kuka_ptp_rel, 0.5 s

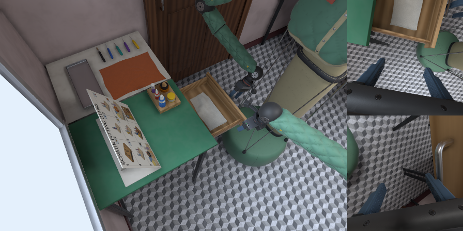R joints 31 42 -120 113 -24 -78 29, 270 -171 677, 57 0 -82, 82 1 57, 82. L joints 27 47 -66 128 48 -79 -20, 461 99 923, 0 -26 -97, -100 0 0, 81. Torso joints 924. Base. Camera 1007 338 1880, -24 -42 -87, -87 49 0

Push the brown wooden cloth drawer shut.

R: PTP_REL {A1 5.69, A2 -0.11, A3 2.72, A4 -2.42, A5 6.72, A6 5.71, A7 -2.90}
R: GRIP(109.7)
L: PTP_REL {A1 0.06, A2 -0.01, A3 -0.02, A4 0.14, A5 -0.01, A6 -0.22, A7 0.12}
L: GRIP(109.9)
SET_torso({t1 -0.9})
